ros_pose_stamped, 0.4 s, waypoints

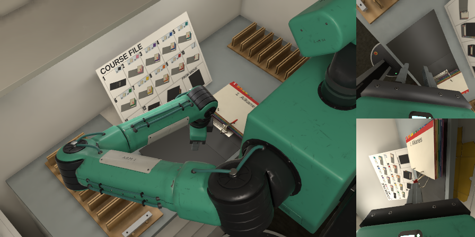R 319 -197 959, 91 0 -42, -42 1 -91, 0. L 397 4 995, 8 -1 -100, 69 -72 6, 38. Base. Camera -86 574 2086, 42 -43 -79, -72 -70 0
right_pose: {position: {x: 0.3190, y: -0.1966, z: 0.9594}, orientation: {x: -0.594, y: 0.597, z: -0.379, w: 0.383}}
right_gripper: {position: 0.0000}
left_pose: {position: {x: 0.3966, y: 0.0044, z: 0.9947}, orientation: {x: 0.927, y: 0.373, z: 0.036, w: 0.020}}
left_gripper: {position: 0.0384}
base: {forward: 0.0000, left: 0.0000, turn_left: 0.000}

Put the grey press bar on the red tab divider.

right_pose: {position: {x: 0.3284, y: -0.1753, z: 0.9713}, orientation: {x: -0.608, y: 0.618, z: -0.355, w: 0.350}}
right_gripper: {position: 0.0005}
left_pose: {position: {x: 0.3847, y: 0.1179, z: 0.9822}, orientation: {x: 0.860, y: 0.510, z: 0.022, w: 0.010}}
base: {forward: 0.0006, left: 0.0000, turn_left: 0.000}
